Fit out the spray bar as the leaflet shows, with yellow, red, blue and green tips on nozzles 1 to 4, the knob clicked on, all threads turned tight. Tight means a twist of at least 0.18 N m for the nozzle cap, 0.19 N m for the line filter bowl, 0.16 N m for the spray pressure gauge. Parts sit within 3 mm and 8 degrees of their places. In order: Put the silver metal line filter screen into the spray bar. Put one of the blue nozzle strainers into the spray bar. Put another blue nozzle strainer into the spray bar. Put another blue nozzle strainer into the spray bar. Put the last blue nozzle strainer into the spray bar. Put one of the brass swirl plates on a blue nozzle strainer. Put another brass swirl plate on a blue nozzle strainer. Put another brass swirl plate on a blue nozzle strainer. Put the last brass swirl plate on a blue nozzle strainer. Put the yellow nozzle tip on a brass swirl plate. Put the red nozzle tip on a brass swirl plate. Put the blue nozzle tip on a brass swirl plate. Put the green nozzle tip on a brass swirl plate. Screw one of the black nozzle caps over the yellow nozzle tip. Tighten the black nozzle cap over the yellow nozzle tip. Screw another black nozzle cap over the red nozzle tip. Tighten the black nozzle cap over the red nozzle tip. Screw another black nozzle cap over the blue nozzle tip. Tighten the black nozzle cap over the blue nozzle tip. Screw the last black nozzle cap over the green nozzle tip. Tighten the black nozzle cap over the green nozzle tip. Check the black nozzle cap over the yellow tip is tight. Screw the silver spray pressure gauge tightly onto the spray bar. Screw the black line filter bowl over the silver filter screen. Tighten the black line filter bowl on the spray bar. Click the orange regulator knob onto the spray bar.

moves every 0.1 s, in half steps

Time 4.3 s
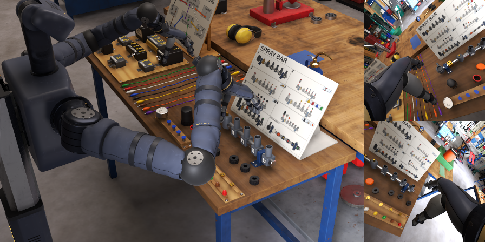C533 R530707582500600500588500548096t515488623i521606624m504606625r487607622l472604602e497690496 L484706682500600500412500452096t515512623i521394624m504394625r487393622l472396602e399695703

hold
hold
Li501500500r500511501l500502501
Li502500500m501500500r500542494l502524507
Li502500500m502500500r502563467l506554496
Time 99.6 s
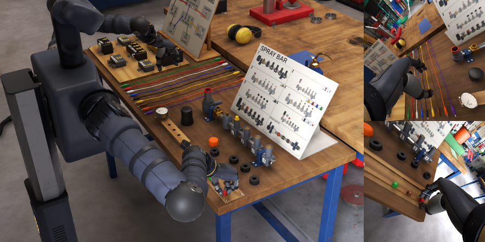C533 R519770564504600502589495545008t515534624i524557626m506557626r490540566l479539560e489699474 L472727708500600500420500440060t515491624i524416625m506415626r490460566l479461560e375681719

Rt500505500i500494499m500494499
Rt500503499i499498499m500498498
Rt501505498i499499499m500498498r500500498l500500498
Rr500500497
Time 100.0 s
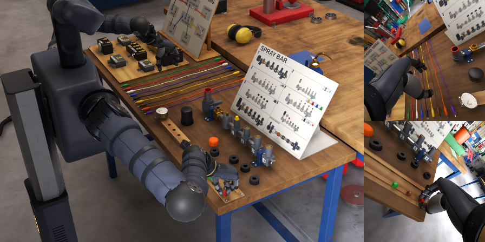C533 R519770564504600502589495545006t515534625i524555626m506555626r490540565l479539559e489699474 L472727708500600500420500440060t515491624i524416625m506415626r490460566l479461560e375681719

Rl500500497
Rt500504499i499497499r500501498
hold
R502498501500498500500r499501498l500501498
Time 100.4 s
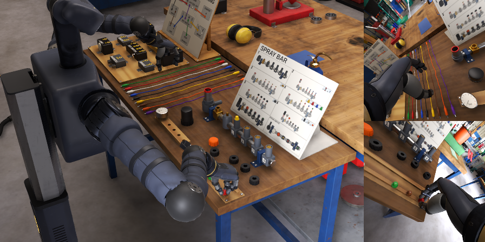C533 R519770564504600502589495545006t515535624i524556626m507555626r491541562l479539556e489699474 L472727708500600500420500440060t515491624i524416625m506415626r490460566l479461560e375681719

R502486505500492500500
R506472513500484500500
R515462537500480500500
R525460562502480501500e536508536
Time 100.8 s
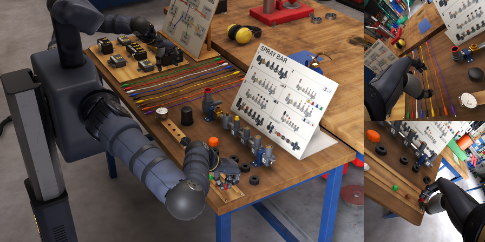C533 R520766566504600502585495552006t515535624i523556626m507555626r490541561l478540555e490698475 L472727708500600500420500440060t515491624i524416625m506415626r490460566l479461560e375681719

R532462581500480500500
R536462593500480500500
R536464597500480500500
R537464595500482500500
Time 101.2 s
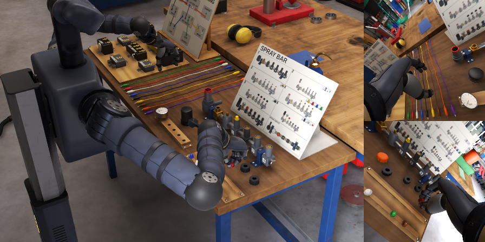C533 R527758584503600503576495564006t515535624i523556626m507555626r490541561l478540555e502703488 L473727708500600500420500440060t515491624i524416625m506415626r490460566l479461560e375681719

R537468595500482500500
R538470598502480501500
R538472598502480501500e542498586
R538474598501480498500e538492587
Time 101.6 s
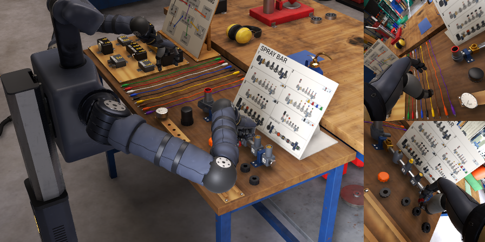C533 R536751608502600503565496576006t515535624i523556626m507555626r490541561l478540555e512704507 L473727708500600500420500440060t515491624i524416625m506415626r490460566l479461560e375681719

R539478596501480498500
R536484591501482498500
R528494573
R519504551
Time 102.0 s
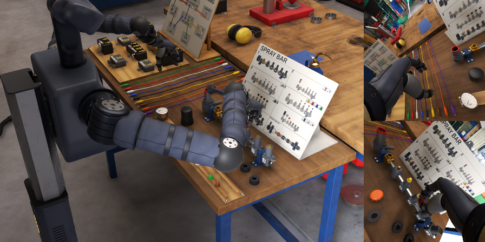C533 R543747627502600503555496583006t515535624i523556626m507555626r490541561l478540555e517703525 L473727708500600500420500440060t515491624i524416625m506415626r490460566l479461560e375681719

R509508524502500501500
hold
hold
hold
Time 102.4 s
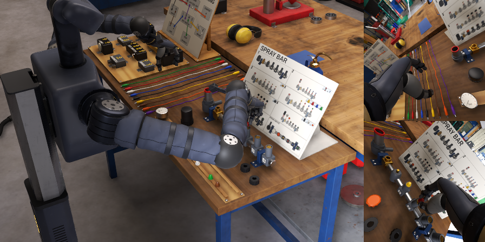C533 R545748630502600504555496583006t515535624i523556626m507555626r490541561l478540555e518704528 L472727708500600500420500440060t515491624i524416625m506415626r490460566l479461560e375681719

hold
hold
R502504501
R503510499
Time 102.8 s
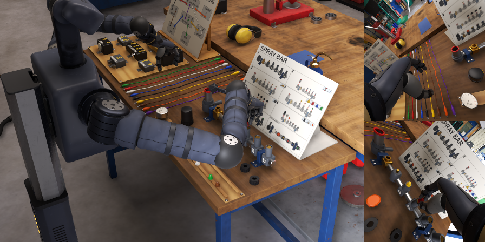C533 R545748630502600504555495583006t515535624i523556626m507555626r490541561l478540555e518704528 L472727708500600500420500440060t515491624i524416625m506415626r490460566l479461560e375681719

R501514498498500499500
R500512500t500503499i500498499
R499508502t500501500i500499500m500499500
Rt500499500i500501500m500501500
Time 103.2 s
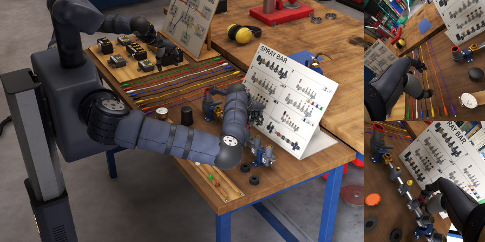C533 R545751630502600503555496583006t515534624i524556626m507555626r490541561l478540555e517705529 L472727708500600500420500440060t515491624i524416625m506415626r490460566l479461560e375681719

Rt500498500i500502500m500503500
Rt500497500i500504500m500504500
Rt500496500i500505500m500504500
Rt500498500i500505500m500505500r500500502l500500502
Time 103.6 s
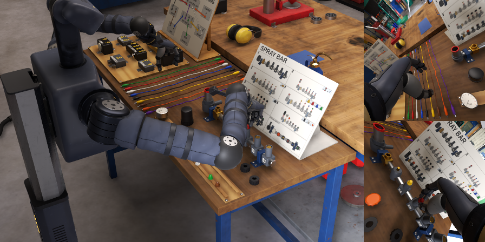C533 R545751630502600503555496583012t515532624i524559626m507559626r490541561l478540555e517705529 L472727708500600500420500440060t515491624i524416625m506415626r490460566l479461560e375681719

Ri500503500
Rt500501500r500500502
Rr500500502l500500502
Rr500500502
Rr500500502
Rl501500501
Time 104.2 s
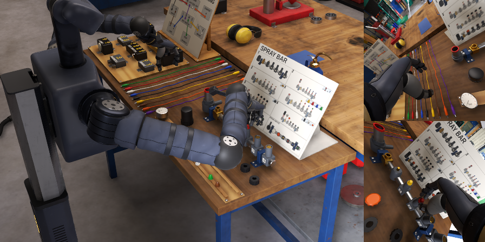C533 R545751630502600503555496583017t515531624i524563626m507563626r490541565l478540558e517705529 L472727708500600500420500440060t515491624i524416625m506415626r490460566l479461560e375681719

R501496498t500496500i500504500m500503500r500499501
R499480497501508498500
R492466497501518498500r500499501l500499501
R469468491500524500500
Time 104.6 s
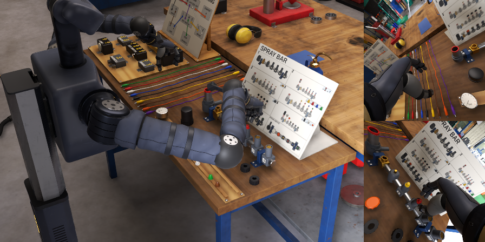C533 R544746630503600503562495578024t515527624i524566626m507566626r490540566l478539559e518704528 L473727708500600500420500440060t515491624i524416625m506415626r490460566l479461560e375681719

R444482485500524500500e501496492
R421502477500522500500
R408518473499522502500l501500500
R400528472499522502500
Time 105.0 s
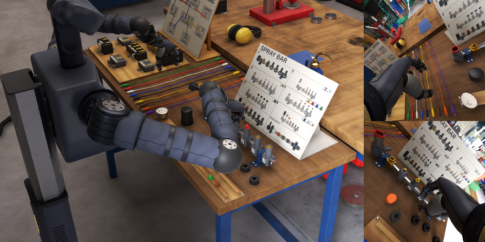C533 R529747625503600503573495568024t515527624i524567626m507566626r490540566l478539560e517706526 L472727708500600500420500440060t515491624i524416625m506415626r490460566l479461560e375681719

R402534473498524499500
R403540475498524499500e490534518
R403544475499522502500
R407548474499522502500
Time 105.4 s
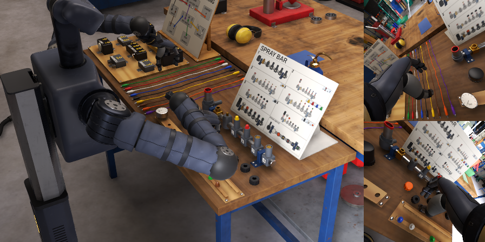C533 R505756619504600503585495553024t515527624i524567626m507566626r490540566l479539560e514714528 L472727708500600500420500440060t515491624i524416625m506415626r490460566l479461560e375681719

R415550475497520501500
R436546482498512499500
R457538489
R479522495
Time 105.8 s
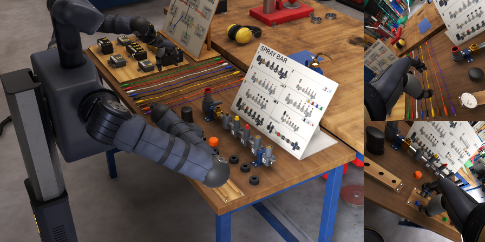C533 R493765615505600502589495546024t515527624i524567626m507566626r490540566l479539560e509724532 L472727708500600500420500440060t515491624i524416625m506415626r490460566l479461560e375681719

hold
hold
hold
hold
R500510500
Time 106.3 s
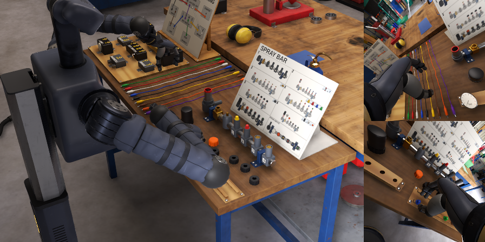C533 R493765615504600502589495546024t515527624i524567626m507566626r490540566l479539560e509725532 L472727708500600500420500440060t515491624i524416625m506415626r490460566l479461560e375681719

R501520498499502502500
R501524498e498504495
R500522500e499502497
R500514500
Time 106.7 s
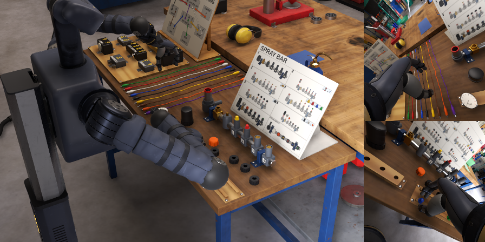C533 R493770615504600501589496545024t515527624i524567626m507566626r490540566l479539560e508726532 L472727708500600500420500440060t515491624i524416625m506415626r490460566l479461560e375681719

hold
hold
Rt500504500i500495500m500495500
Rt500505500i500494500m500494500
Rt500505500i500494500m500494500
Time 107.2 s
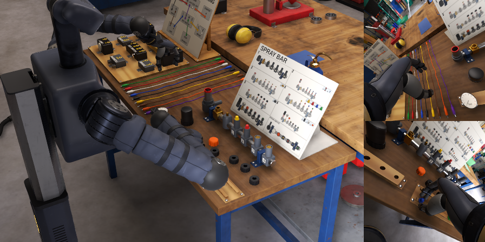C533 R493770615504600501589496545015t515531624i524562626m507561626r490540566l479539560e508726532 L472727708500600500420500440060t515491624i524416625m506415626r490460566l479461560e375681719

Rt500505500i500494500m500494500
Rt500504500i500494500m500494500
Rt500504500i500493499m500494499
Rt500501500i500493499m500498499
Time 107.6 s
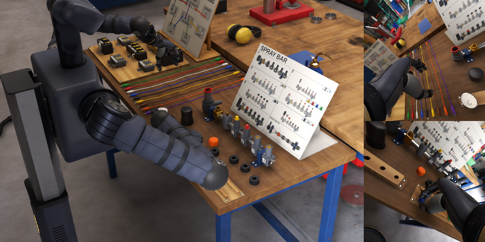C533 R493770615504600501589496545006t515534625i524555626m507555626r490540566l479539560e508726532 L472727708500600500420500440060t515491624i524416625m506415626r490460566l479461560e375681719

Rt500505498i499498499m499497498r500500499l500500499
Rt501506498r500500497l500500498
Rm500498499l500500497
Rr500500497
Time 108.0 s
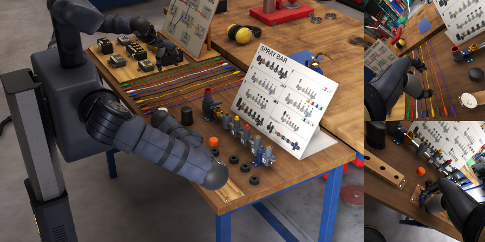C533 R493770615504600501589496545006t515535624i524556626m506555625r490540563l479539557e508726532 L472727708500600500420500440060t515491624i524416625m506415626r490460566l479461560e375681719

Ri500497499r500501498l501501498
hold
R500498500500498500500
R504484499500490500500
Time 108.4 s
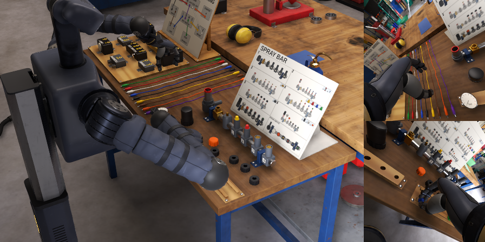C533 R493770615504600501589496546005t515535624i524556626m507555625r490541562l479540556e508726531 L472727708500600500420500440060t515491624i524416625m506415626r490460566l479461560e375681719

R515470499500482500500t500504499r500501499l500500499
R542460500500478500500
R568456500500476500500
R587454498502476501500e521436446
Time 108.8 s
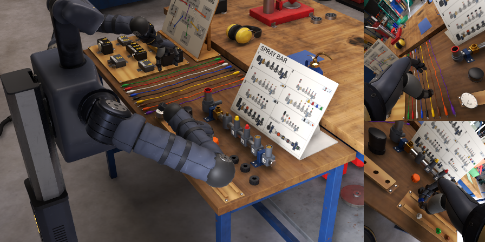C533 R504761615503600502579496561005t515535624i524556626m507555625r490541561l479540555e512718525 L472727708500600500420500440060t515491624i524416625m506415626r490460566l479461560e375681719

R598456498502478501500e517436444
R602458497500478500500e511442455
R604462500500478500500e508450465
R604466500502476501500
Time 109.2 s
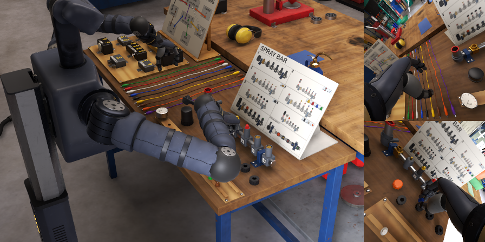C533 R526753615503600502568496573005t515535624i524556626m507555625r490541561l479540555e515705515 L472727708500600500420500440060t515491624i524416625m506415626r490460566l479461560e375681719

R604468500502476501500
R604472498500478500500
R600478498501480498500
R578490499501486498500
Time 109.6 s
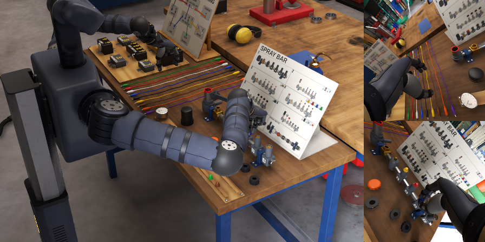C533 R547747615502600503556496583005t515535624i524556626m507555625r490541561l479540555e516699514 L473727708500600500420500440060t515491624i524416625m506415626r490460566l479461560e375681719

R553502499
R528506499
hold
hold
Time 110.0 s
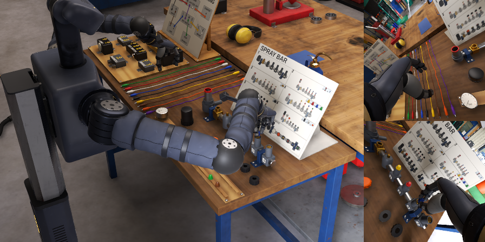C533 R553748615502600503555496584005t515535624i524556626m507555625r490541561l479540555e517699516 L472727708500600500420500440060t515491624i524416625m506415626r490460566l479461560e375681719

hold
R500500500
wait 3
R500504500
R500510500
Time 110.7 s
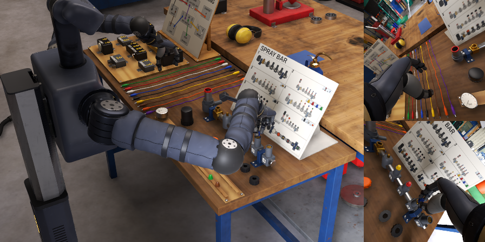C533 R553748615502600503555496584005t515535624i524556626m507555625r490541561l479540555e517699516 L472727708500600500420500440060t515491624i524416625m506415626r490460566l479461560e375681719

R500514500
R500514500i499498499m500499500
Rt500501500i500499500
Rt500499500i500501500m500501500
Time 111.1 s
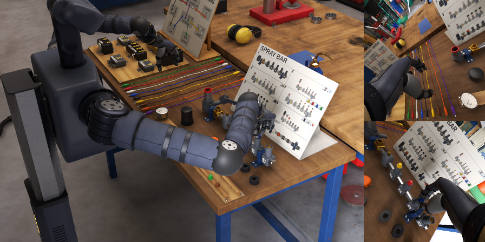C533 R553751615502600503555496584006t515535624i524556625m507555626r490541561l479540555e516700516 L473727708500600500420500440060t515491624i524416625m506415626r490460566l479461560e375681719

Rt500498500i500502500m500502500
Rt500497500i500504500m500504500
Rt500496500i500504500m500505500
Rt500498500i500505500m500505500r500500502l500500502
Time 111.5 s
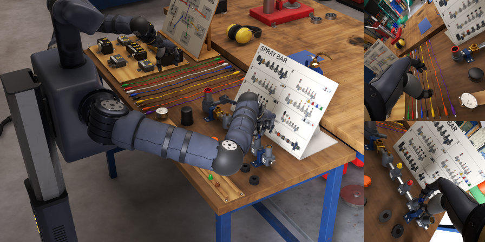C533 R553751615502600503555496584011t515532624i524559626m507558626r490541561l479540555e516700516 L472727708500600500420500440060t515491624i524416625m506415626r490460566l479461560e375681719

Rr500499503l500499502
Rt500501500r500499503l500499503
Ri499500500r500500502
Rr500500502l500500502
hold
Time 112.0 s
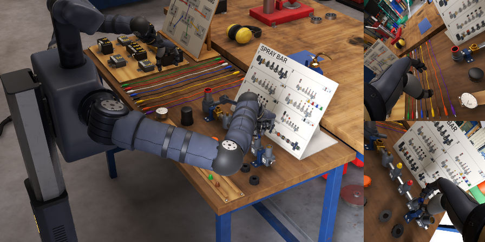C533 R553751615502600503555496584016t515531624i523562626m507562626r490541565l478539559e516700516 L472727708500600500420500440060t515491624i524416625m506415626r490460566l479461560e375681719

hold
R498482499502510501500t500496500i500504500m500504500
R493466496502520501500
R474466483500524500500e498482480
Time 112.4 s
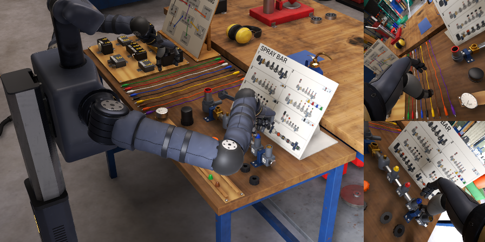C533 R552748615502600504561496579022t515529624i523565626m507565626r490541566l478539559e516699515 L473727708500600500420500440060t515491624i524416625m506415626r490460566l479461560e375681719

R452482469500522500500
R431500453500522500500
R420518445500522500500
R416528442498524499500
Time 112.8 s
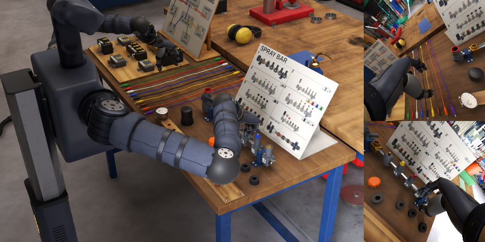C533 R539747605503600504573495568024t515527624i523566626m507566626r490541566l478539559e513699506 L472727708500600500420500440060t515491624i524416625m506415626r490460566l479461560e375681719

R416534442497524501500
R418538444499522502500e477514462
R419544447499522502500
R421548447499522502500
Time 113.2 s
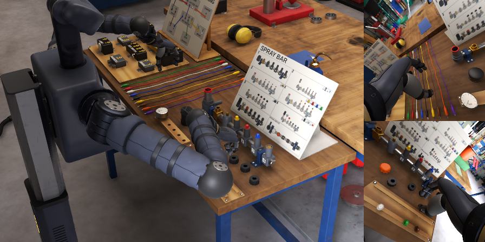C533 R519756592504600503585495552024t515527624i523566626m507566626r490541566l478539559e508703497 L472727708500600500420500440060t515491624i524416625m506415626r490460566l479461560e375681719

R428550450500520500500
R445544462498512499500
R464536477
R482522490
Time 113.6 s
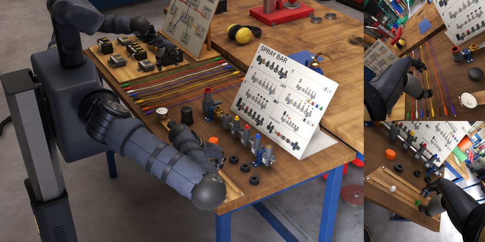C533 R509765584504600502589495546024t515527624i523566626m507566626r490541566l478539559e503709493 L472727708500600500420500440060t515491624i524416625m506415626r490460566l479461560e375681719

R497508497499500502500
hold
hold
hold
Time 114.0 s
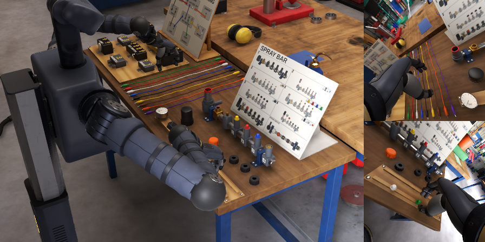C533 R509765584504600502589496546024t515527624i523566626m507566626r490541566l478539559e503709493 L472727708500600500420500440060t515491624i524416625m506415626r490460566l479461560e375681719

R500510500
R500522500
R500526500
R500522500501500498500e499504502
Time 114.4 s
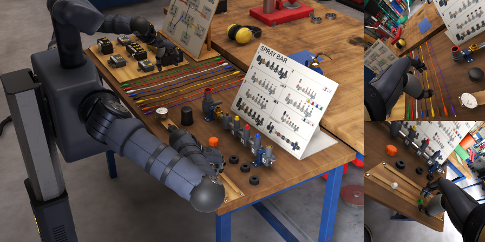C533 R509769584503600502589496546024t515527624i523566626m507566626r490541566l478539559e503710493 L472727708500600500420500440060t515491624i524416625m506415626r490460566l479461560e375681719

hold
R500504500
hold
Rt500506500i500494500m500494500
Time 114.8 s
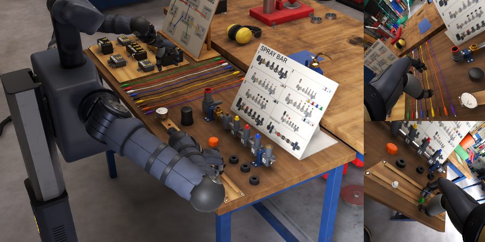C533 R509771584504600502589495546023t515528624i523566626m507566626r490541566l478539559e503710493 L472727708500600500420500440060t515491624i524416625m506415626r490460566l479461560e375681719

hold
Rt500506500i500494500m500494500
Rt500505500i500494500m500494500
Rt500504500i500494500m500494500
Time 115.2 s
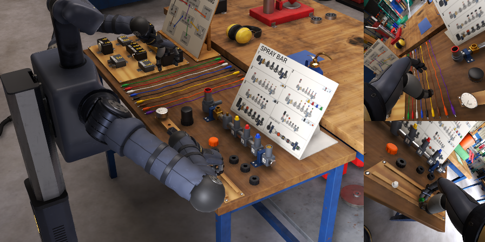C533 R509770584504600502589495546008t515535625i524558626m507558626r490541566l478539559e503710493 L472727708500600500420500440060t515491624i524416625m506415626r490460566l479461560e375681719

Rt500505500i500494500m500494500
Rt500501500m500498499
Rt501506498i499497499m499497498r500500499l501500499
Rr500500497l501500498
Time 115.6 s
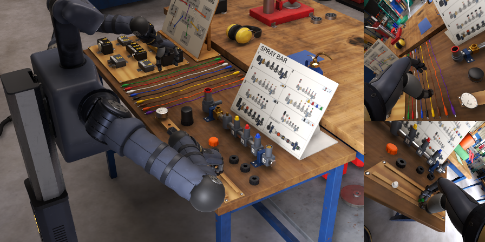C533 R509770584504600502589495546006t515535625i524555626m506556626r490541565l479539559e503710493 L472727708500600500420500440060t515491624i524416625m506415626r490460566l479461560e375681719

Ri500499499l501500497
Rr500500497
hold
Rt500505499i499497499r500501498l500501499
R502492501500496500500
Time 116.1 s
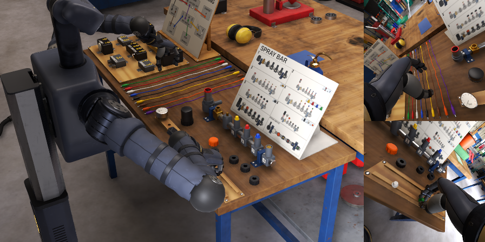C533 R509770584504600502589495546005t515536625i524556626m506556626r490541562l479539556e503710493 L472727708500600500420500440060t515491624i524416625m506415626r490460566l479461560e375681719

R506478502500486500500
R521464505500480500500
R547458512500476500500
R568456519500476500500
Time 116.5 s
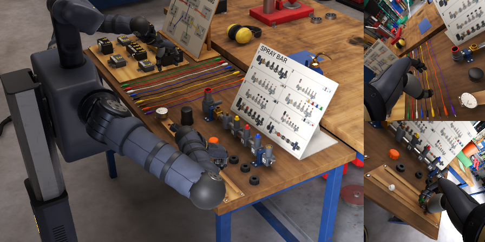C533 R514764586504600502582495557005t515536625i524556626m506556626r490541561l479540555e503705491 L472727708500600500420500440060t515491624i524416625m506415626r490460566l479461560e375681719

R580454525500478500500
R588456526500478500500
R590460527502476501500e518466515
R592462527502476501500
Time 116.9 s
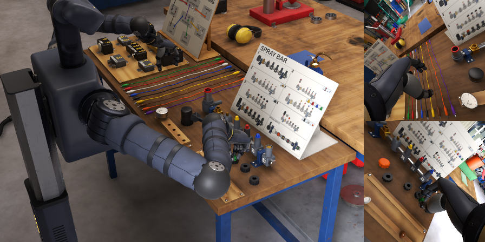C533 R532755591503600503571496570005t515536625i524556626m506556626r490541561l479540555e506697492 L472727708500600500420500440060t515491624i524416625m506415626r490460566l479461560e375681719

R592464527500478500500
R592470527500478500500
R590474527501478498500
R577484522501482498500
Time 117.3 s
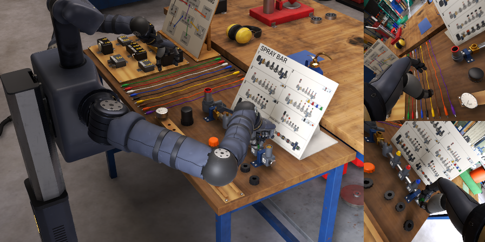C533 R552748597502600503558496581005t515536625i524556626m506556626r490541561l479540555e512694500 L472727708500600500420500440060t515491624i524416625m506415626r490460566l479461560e375681719

R556498515
R533506507
R514504503
hold
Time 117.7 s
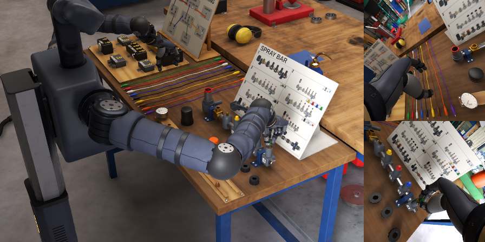C533 R560748600502600503555496583005t515536625i524556626m506556626r490541561l479540555e514694505 L473727708500600500420500440060t515491624i524416625m506415626r490460566l479461560e375681719

hold
hold
hold
R498506499
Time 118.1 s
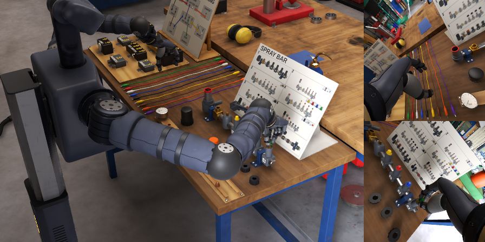C533 R560748600503600503555496583005t515536625i524556626m506556626r490541561l479540555e514694505 L472727708500600500420500440060t515491624i524416625m506415626r490460566l479461560e375681719

R498512499
R498514499
R500512500502498501500t499503499m500498499
R500508500t500501500i500499500m500499500
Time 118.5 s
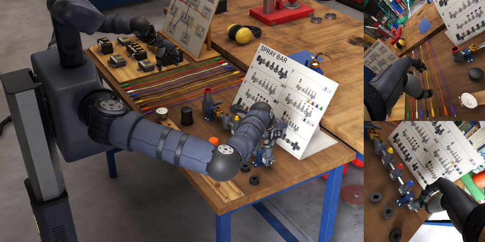C533 R560751600502600504554495584005t515536625i524556626m506556626r490541561l479540555e513695505 L472727708500600500420500440060t515491624i524416625m506415626r490460566l479461560e375681719

R500504500500500500500t500499500i500501500m500501500
Rt500498500i500503500m500503500
Rt500497500i500504500m500504500
Rt501496500i500505500m500505500
